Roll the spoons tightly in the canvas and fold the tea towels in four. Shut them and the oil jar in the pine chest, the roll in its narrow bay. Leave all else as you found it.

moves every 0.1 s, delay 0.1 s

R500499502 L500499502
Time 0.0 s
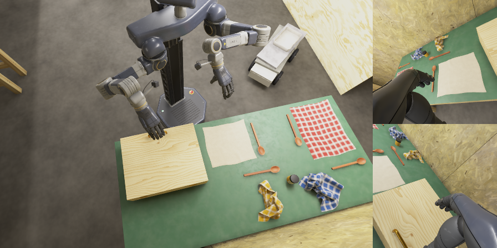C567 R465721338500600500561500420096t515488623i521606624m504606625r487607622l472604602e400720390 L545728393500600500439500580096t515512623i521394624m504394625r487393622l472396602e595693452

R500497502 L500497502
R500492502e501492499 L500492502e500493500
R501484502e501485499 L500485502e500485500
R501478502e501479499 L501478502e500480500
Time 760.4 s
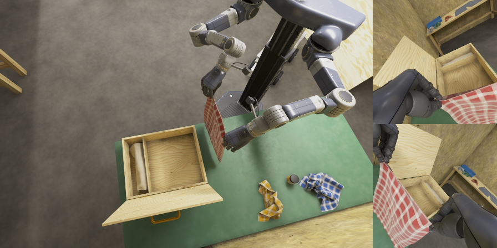C567 R532707371499599485424489436000t512542626i518550625m503549625r487547622l472549609e519697457 L546707314486599505589511544000t515460625i522449626m504453625r488453621l472451610e651675345

hold
hold
hold
hold
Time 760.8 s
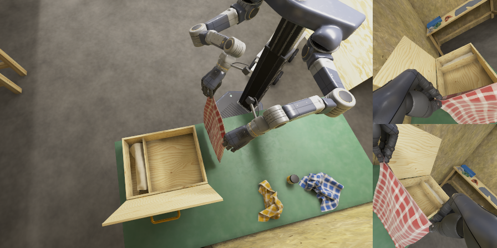C567 R532707371499599485424489436000t512542626i518550625m503549625r487547622l472549609e519697457 L546707314486599505589511544000t515460625i522449626m504453625r488453621l472451610e651675345

hold
hold
hold
R505501504 L505502502
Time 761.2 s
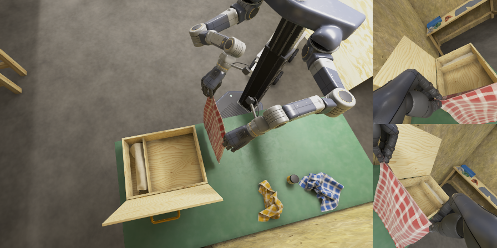C567 R532707371499599485424489436000t512542626i518550625m503549625r487547622l472549609e519697457 L546707314486599505589511544000t515460625i522449626m504453625r488453621l472451610e651675345

R510503506500499501500 L510506503
R515506507499499501500 L516510504499500501500
R519507508499499501500 L520512505499500502500e521505499
R521508509499499502500 L523513505499500502500e525508500
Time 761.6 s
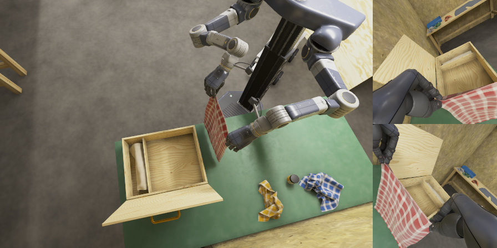C567 R536710373498599484425488435000t512542626i518550625m503549625r487547622l472549609e519698457 L551711315485599504589512544000t515460625i522449626m504453625r488453621l472451610e655676344

R521509509499499502500 L523513504e524510501
R521511509499499501500 L523513504499499501500e524510502
R521511509499499501500 L522513504499499501500e523507503
R521512509500499501500 L523513505499499501500
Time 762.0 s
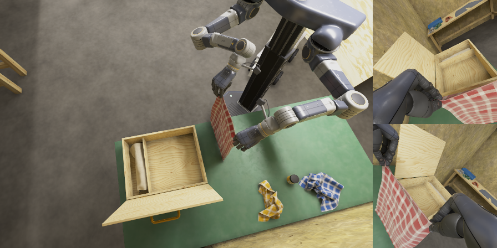C567 R545714375496598482426485434000t512542626i518550625m503549625r487547622l472549609e521701456 L560716318483598503589514544000t515460625i522449626m504453625r488453621l472451610e667679345

R521512509500498501500 L523513505499499501500
R521512509 L523512504499499501500
R521513509499499501500e504505497 L523512504499499501500
R520514508499499501500 L522513504499499501500
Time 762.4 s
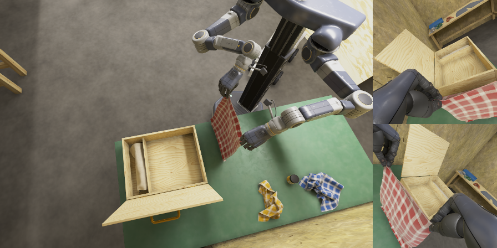C567 R555719378495598481427484433000t512542626i518550625m503549625r487547622l472549609e523705454 L569722320481598502588516545000t515460625i522449626m504453625r488453621l472451610e677683347

R520514508500498501500 L522514504
R519515509 L521515504
R519516509500498500500 L521516503499499500500
R519516508500498500500 L520516503e518509509
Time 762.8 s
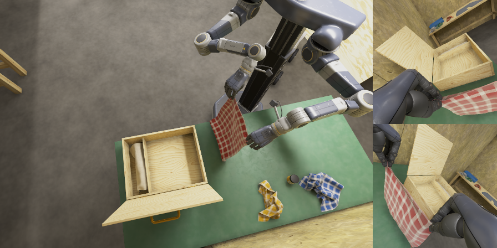C567 R563726380495598480429482432000t512542626i518550625m503549625r487547622l472549609e525708452 L578729322480598502588517545000t515460625i522449626m504453625r488453621l472451610e686687351

R519516508500498501500 L520516504499499501500e518507510
R518516508500498501500 L520516504e518510511
R519516508 L521516503
R519517508500498500500 L520516503499499500500
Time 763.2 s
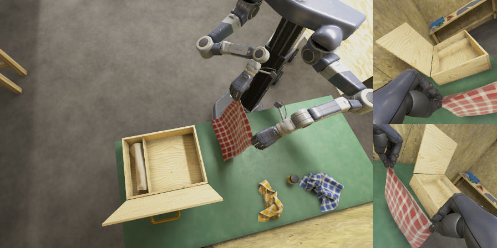C567 R571733382494598479431481430000t512542626i518550625m503549625r487547622l472549609e528712451 L586736324479598501587519546000t515460625i522449626m504453625r488453621l472451610e695691355

R518517508 L520517503
R517517508e507506496 L519516503
R518517508500499500500 L519517503
R518518508501498500500 L519517503
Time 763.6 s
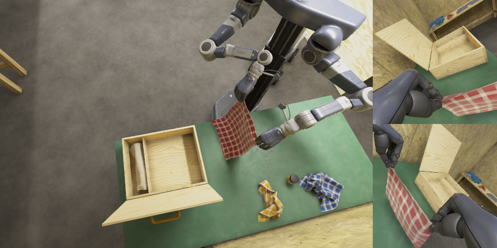C567 R580741384495598479432481429000t512541626i518550625m503549625r487547622l472549609e533716448 L595744326479598501587519546000t515460625i522449626m504453625r488453621l472451610e703698362

R518518508 L519517503500499499500
R517518508 L518517503e511506512
R517518508500499500500 L518518503e511507513
R517518508 L519517503499499500500e510508514
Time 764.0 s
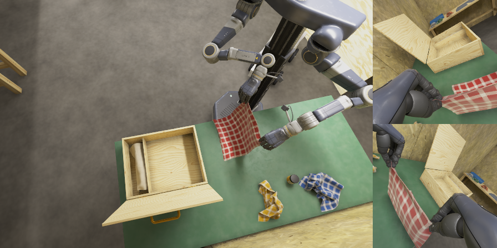C567 R587749386495598479433481428000t512541626i518550625m503549625r487547622l472549609e538721447 L602752328479598501587518547000t515460625i522449626m504453625r488453621l472451610e708702368

R517518508501498500500 L519517503
R517518508 L519517503499499499500
R517518508 L518517502500499499500
R514515507 L515513501
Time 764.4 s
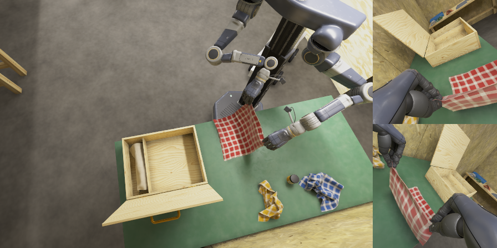C567 R595757388496598480434482427000t512541626i518550625m503549625r487547622l472549609e543725446 L610760330480598501586517548000t515460625i522449626m504453625r488453621l472451610e713705375

R510511506501499500500e505503498 L511510500
R505505505e501500499 L506505499
Re499499500
hold
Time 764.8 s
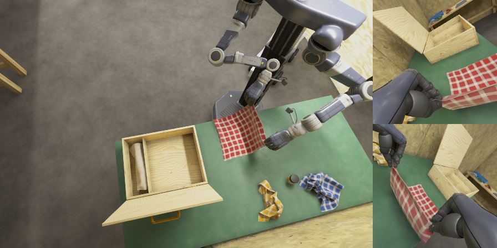C567 R598760389496598480434482427000t512541626i518550625m503549625r487547622l472549609e544725445 L612763331480598502586517548000t515460625i522449626m504453625r488453621l472451610e714707377

hold
hold
hold
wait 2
R501501502
